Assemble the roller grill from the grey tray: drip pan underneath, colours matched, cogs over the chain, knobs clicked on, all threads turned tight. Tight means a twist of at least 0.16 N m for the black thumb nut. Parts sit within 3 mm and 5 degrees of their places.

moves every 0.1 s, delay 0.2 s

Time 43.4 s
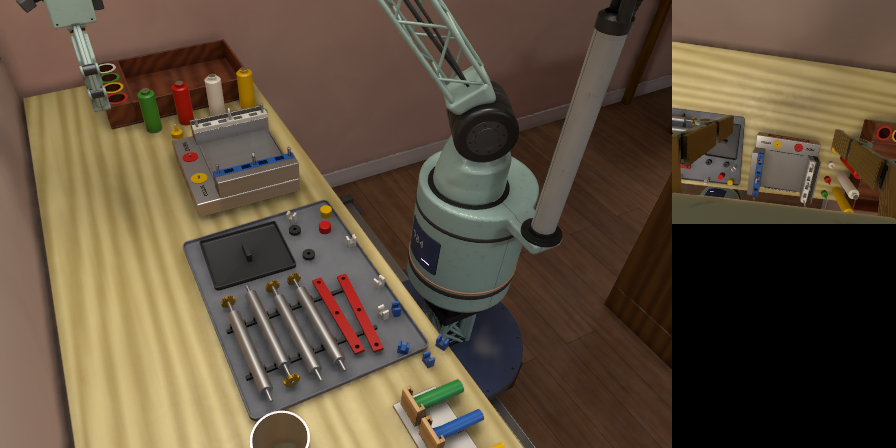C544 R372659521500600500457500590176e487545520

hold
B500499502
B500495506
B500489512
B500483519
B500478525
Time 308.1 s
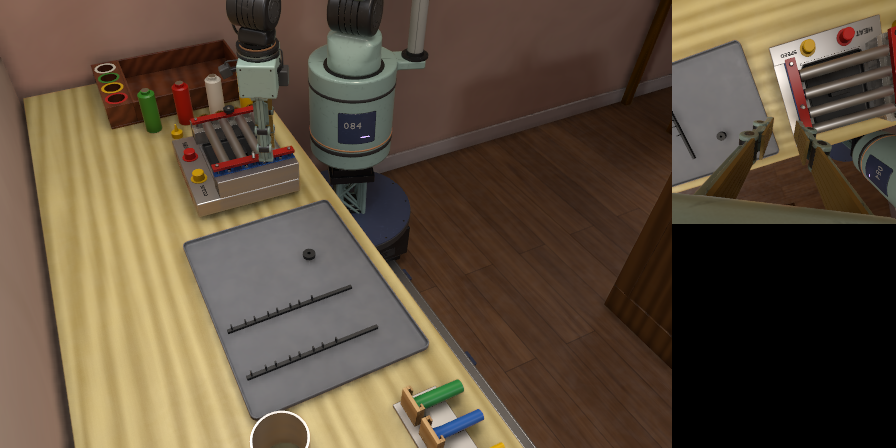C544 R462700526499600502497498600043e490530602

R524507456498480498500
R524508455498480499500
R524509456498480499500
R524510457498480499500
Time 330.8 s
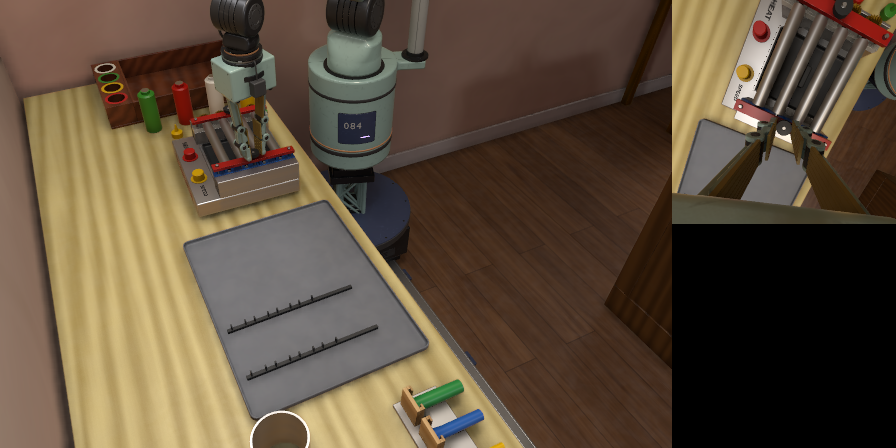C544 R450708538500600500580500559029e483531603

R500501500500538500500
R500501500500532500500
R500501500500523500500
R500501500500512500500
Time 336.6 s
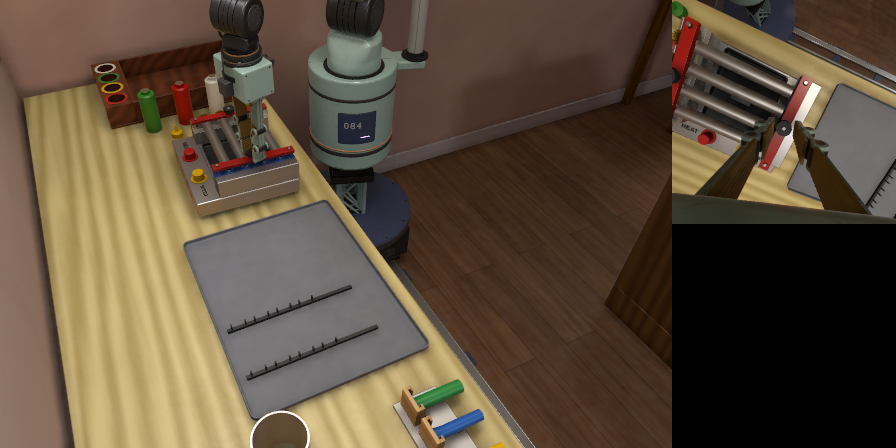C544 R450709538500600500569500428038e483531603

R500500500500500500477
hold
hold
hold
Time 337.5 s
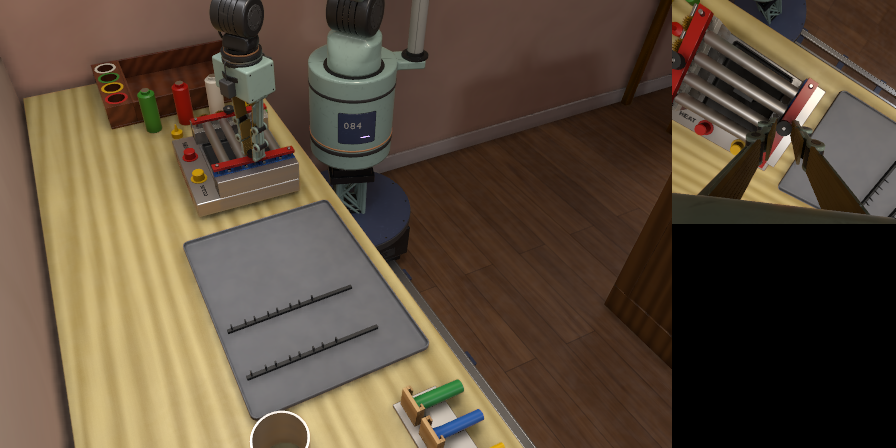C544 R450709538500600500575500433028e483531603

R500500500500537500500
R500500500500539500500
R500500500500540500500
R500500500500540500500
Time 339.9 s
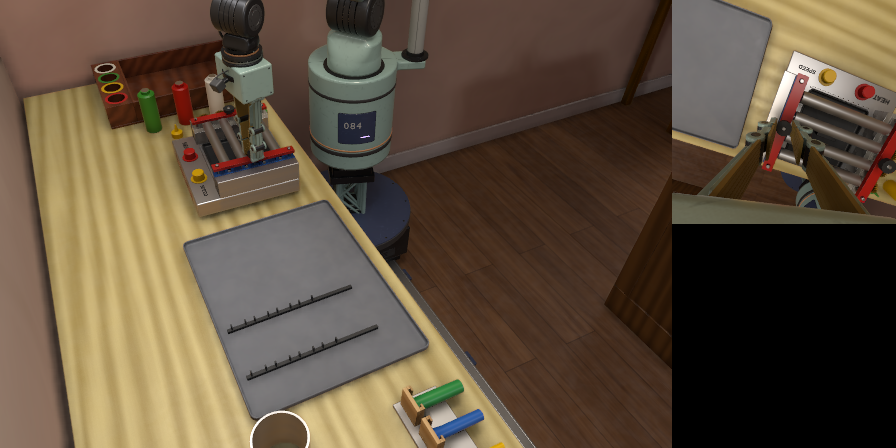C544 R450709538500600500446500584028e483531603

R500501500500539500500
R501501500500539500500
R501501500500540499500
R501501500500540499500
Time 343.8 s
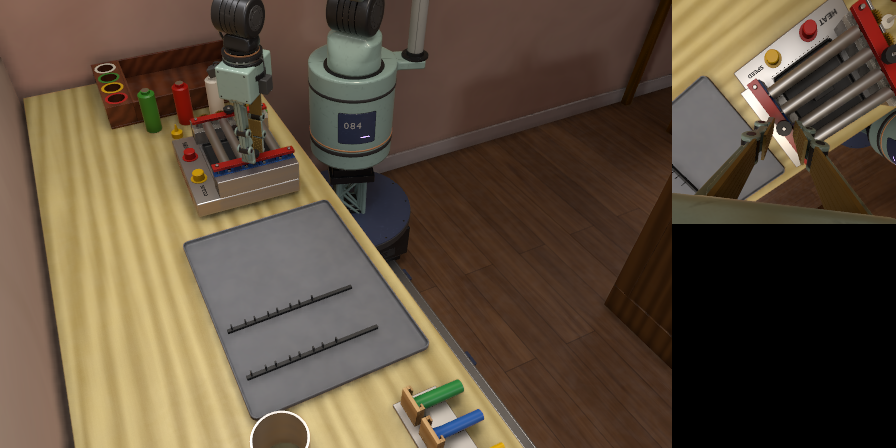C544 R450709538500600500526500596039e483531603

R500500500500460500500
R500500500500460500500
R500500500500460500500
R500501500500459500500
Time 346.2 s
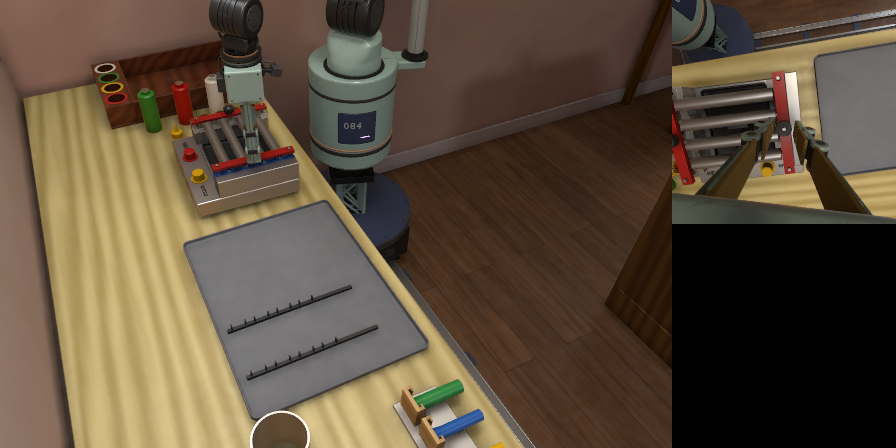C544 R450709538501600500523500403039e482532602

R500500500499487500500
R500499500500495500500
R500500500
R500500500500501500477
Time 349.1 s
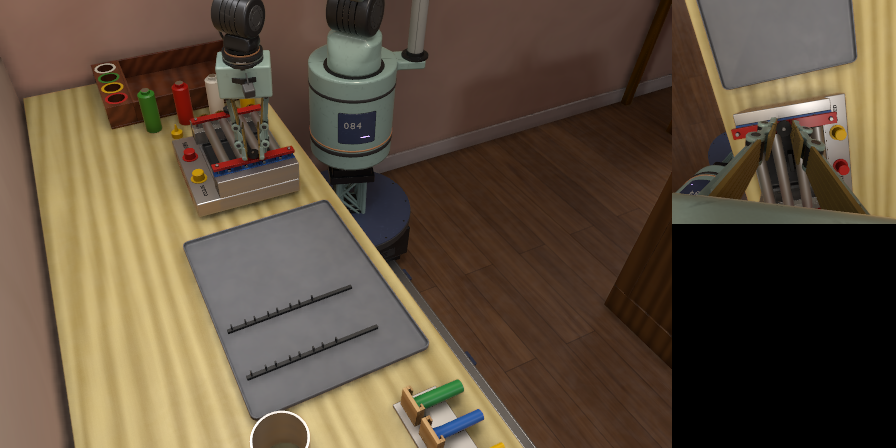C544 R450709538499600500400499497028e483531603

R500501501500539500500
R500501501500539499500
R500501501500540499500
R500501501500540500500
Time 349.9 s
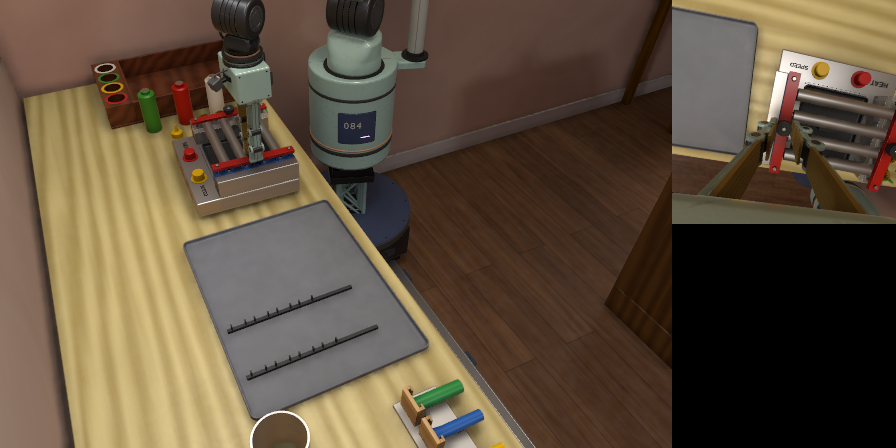C544 R450709538499600500461500592028e483531602

R500501500500534500500
R501501500500529500500
R501501500500526499500
R500500500500525500500
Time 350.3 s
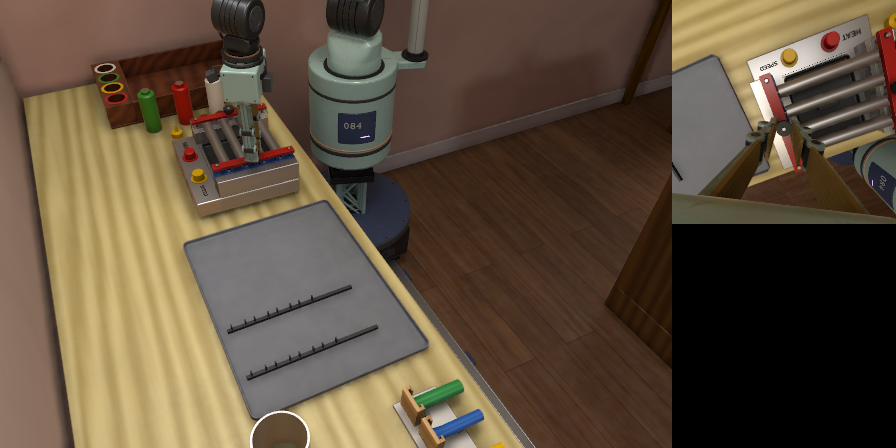C544 R450709538499600501512499599029e483532602

R500500500500493500500
hold
R500500500500491500500
hold
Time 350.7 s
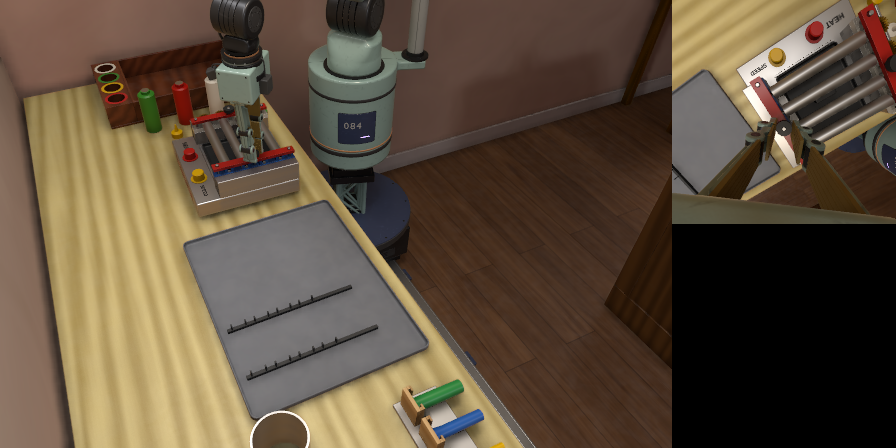C544 R450709538500600500520500598029e482532602

hold
R500500500500503500500
R500500500500507500500
R500500500500507500500
R500500500500506500500
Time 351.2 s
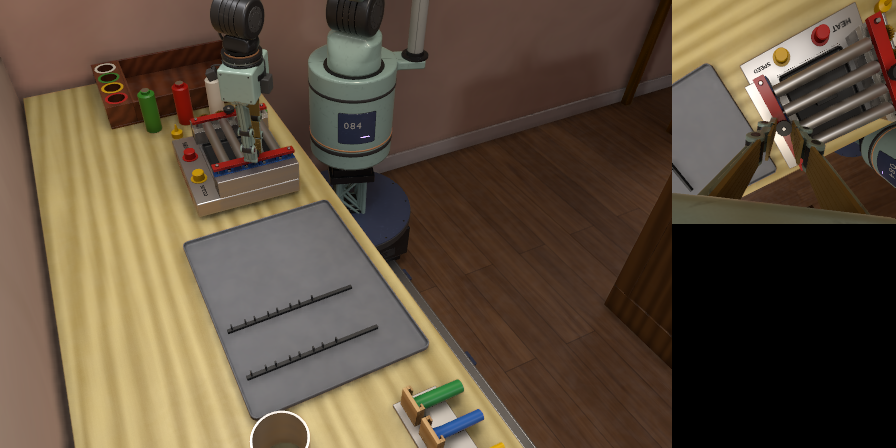C544 R450709538500600501521499598029e482532602

hold
hold
R500500500500504500500
R500500500500506500500
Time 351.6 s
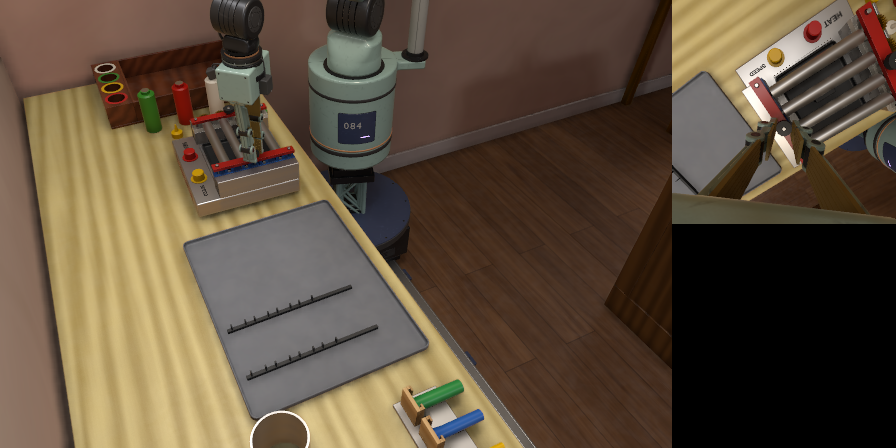C544 R450709538500600501529499596029e482532602

R500500500500506500500
R500500500500505500500
hold
R500500500500502500500
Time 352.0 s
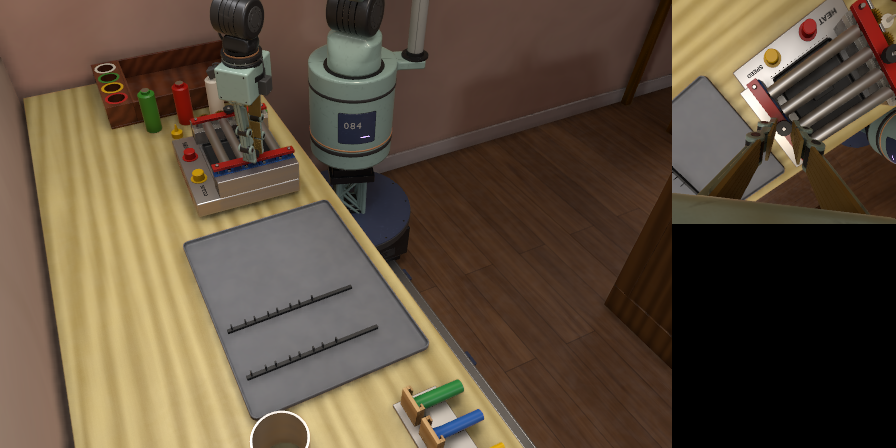C544 R450709538500600501535499594029e482532602

hold
hold
R500500500500504500500
R500500500500507500500
R500500500500507500500
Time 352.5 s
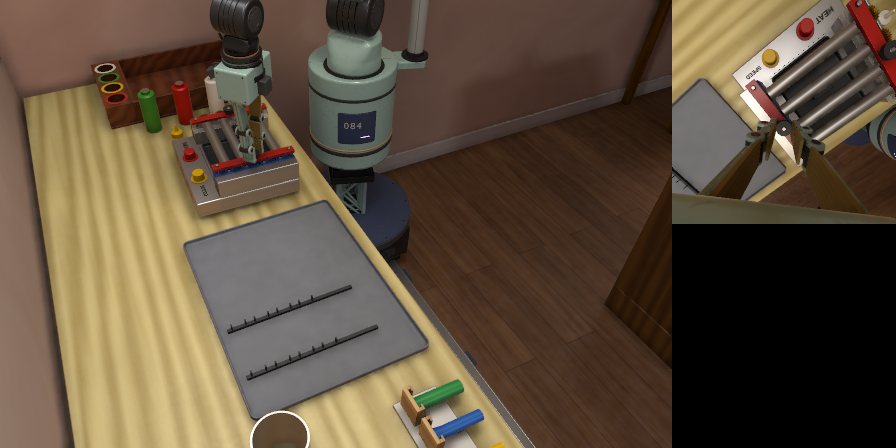C544 R450709538500600501536499593029e482532602

R500500500500506500500
hold
hold
R500500500500505500500
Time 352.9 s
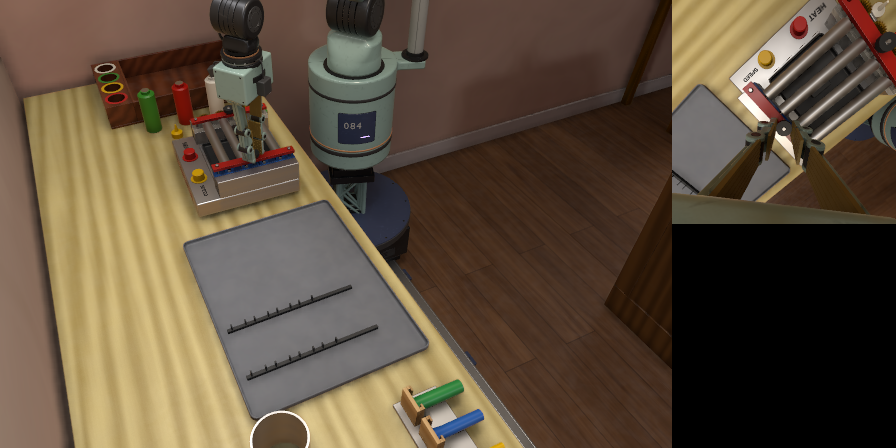C544 R450709538500600501544499590028e482532602

R500500500500508500500
R500500500500508500500
R500500500500506500500
R500500500500504500500
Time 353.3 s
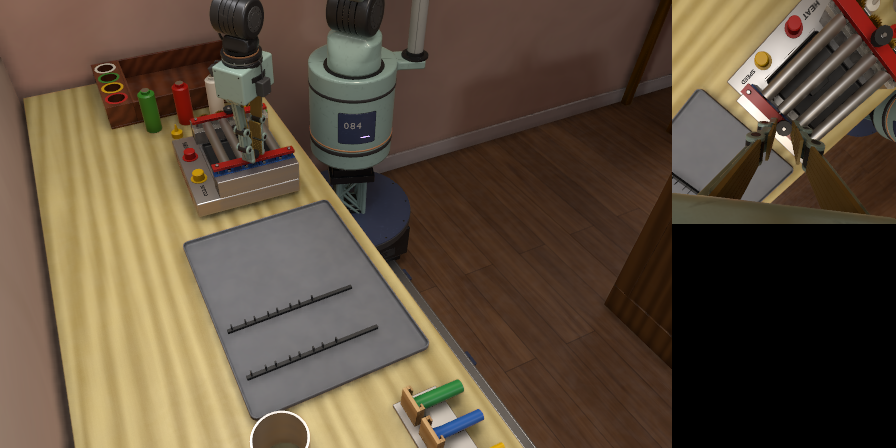C544 R450709538500600501549499587028e482532602

hold
hold
R500500500500504500500
R500500500500507500500
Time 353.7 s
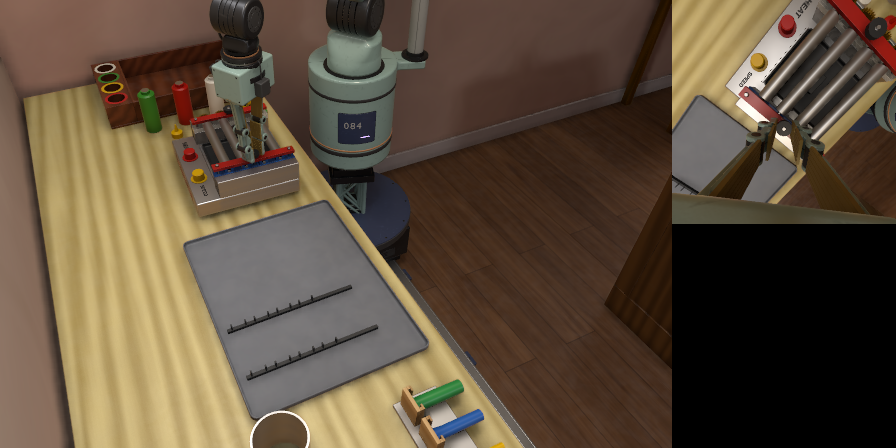C544 R450709538500600500554499584027e482532602

R500500500500508500500
R500500500500506500500
R500500500500505500500
hold
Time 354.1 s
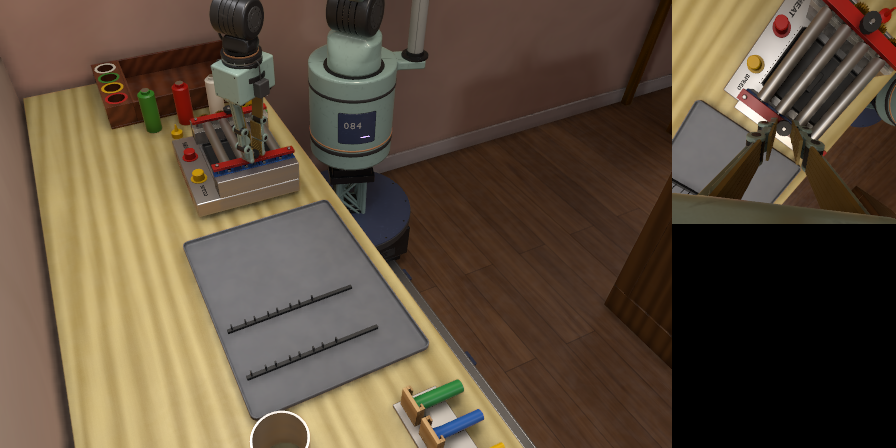C544 R450709538500600500560500580027e482532602

hold
R500499500500502500510
hold
hold
hold
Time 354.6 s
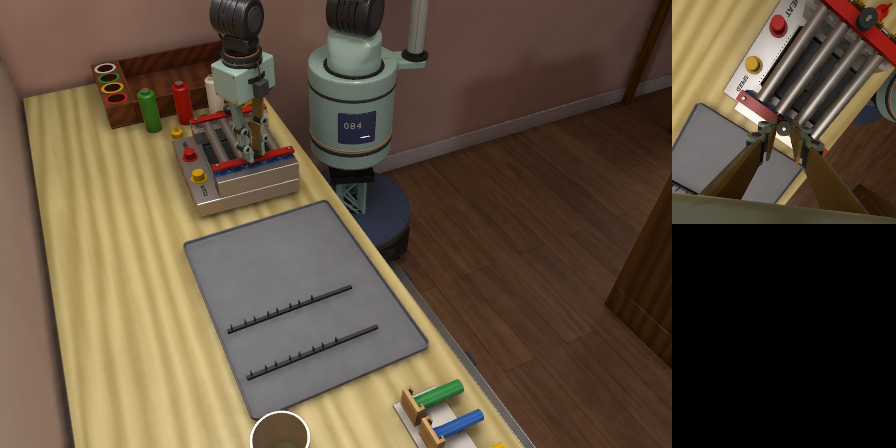C544 R450709538500600500562500579027e482532602

hold
hold
hold
R500495500
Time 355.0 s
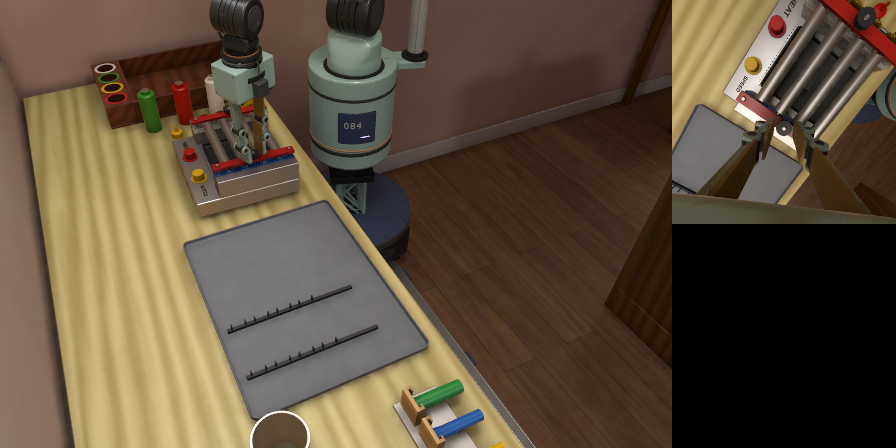C544 R450709538500600500563500578037e482532602

R500488500
R500478500
R500471500500500500540
R500467500500500500540
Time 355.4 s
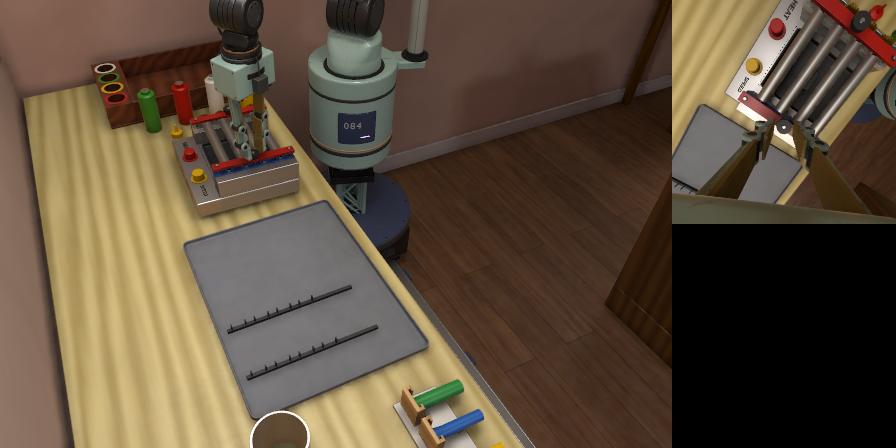C544 R450706538500600500563500578037e483531604

R500466501501500500540
R500471500501500500540
R500476500501500500535
R500484500
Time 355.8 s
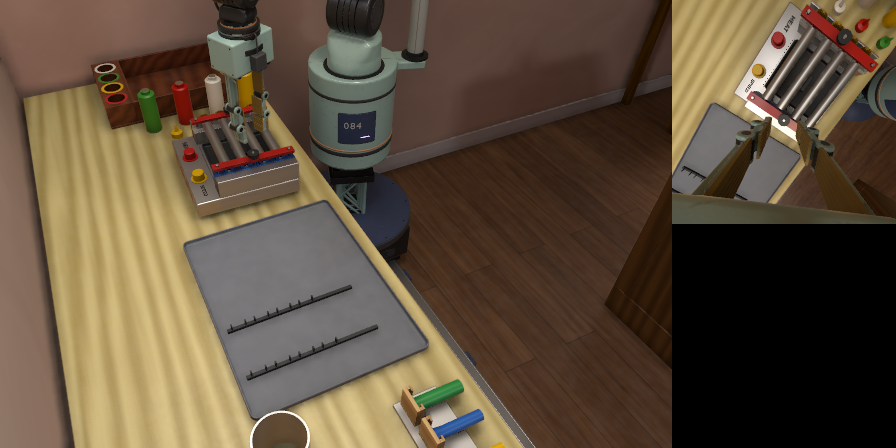C544 R450692538500600500563500578057e488526613

R500490500
R500496500
hold
hold
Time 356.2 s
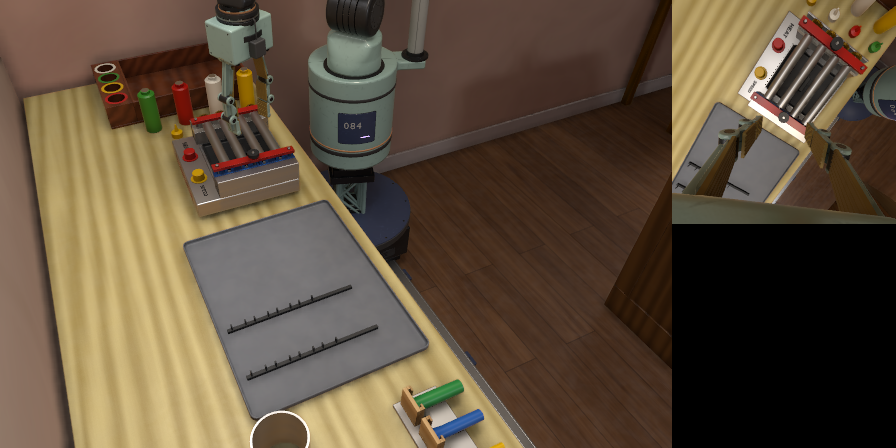C544 R450685538500600501563500578085e490524618

hold
hold
hold
hold
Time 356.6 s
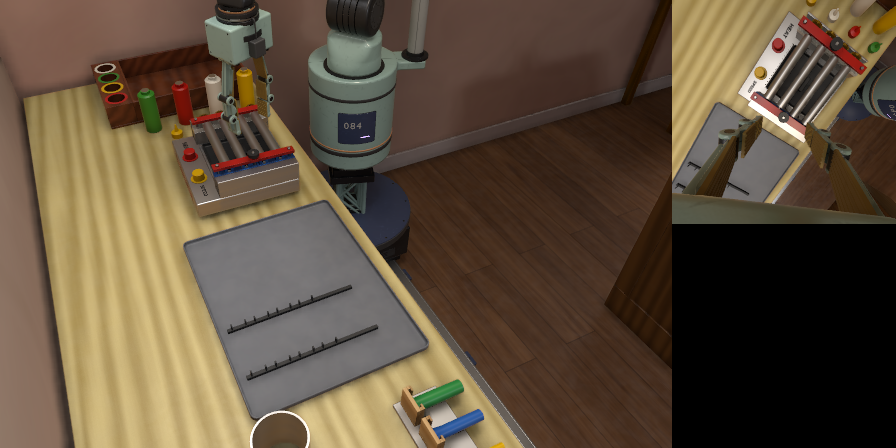C544 R450685538500600501563499578085e490524618

hold
hold
hold
hold
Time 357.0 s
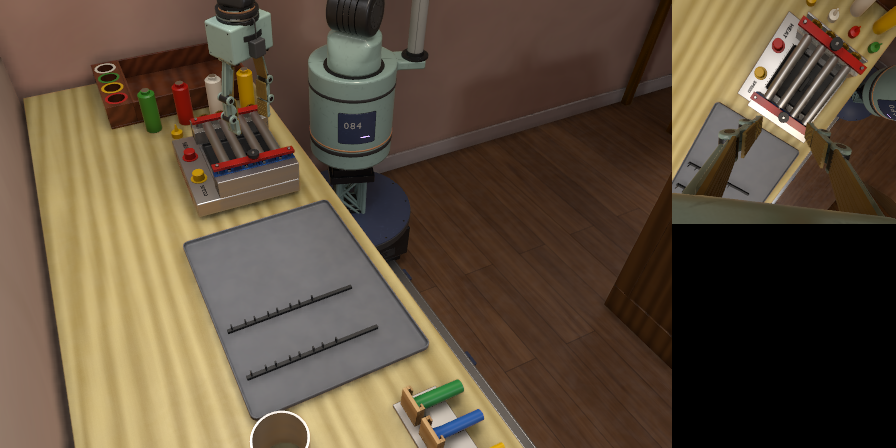C544 R450685538500600501563499578085e490524617

done
